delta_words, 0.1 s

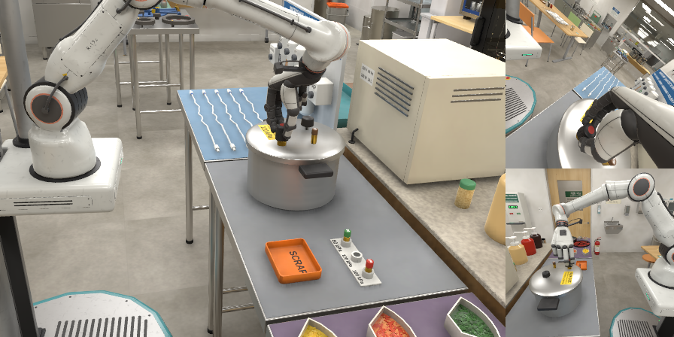R 103 512 1223, 1 100 0, -43 1 90, 26, tips 21 42 176, 34 87 177, 8 90 177, -14 57 88, -30 56 80. Base. Camera 735, 2 46 89, 100 -5 0

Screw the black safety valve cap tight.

R up 1 cw 11 close 15t502525492i498489496m500489495r500500496l501501497 B500500500
